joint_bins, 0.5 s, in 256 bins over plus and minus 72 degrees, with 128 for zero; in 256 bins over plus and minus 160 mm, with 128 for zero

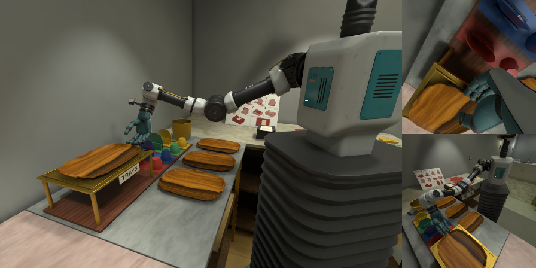R joints 54 25 54 53 -96 112, 666 -325 173, 47 85 -24, -12 -21 -97, 30, tips 15 24 124, 21 70 125, 4 69 125, -12 70 121, -27 71 110. Torso joints 378. Base. Camera 494 456 445, -17 -93 -32, -99 17 2

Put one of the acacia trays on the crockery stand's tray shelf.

129 126 127 126 129 128 82 128 128 128 128 128 128 128 128 128 128 128 128 128 128 128 128 128 128 128
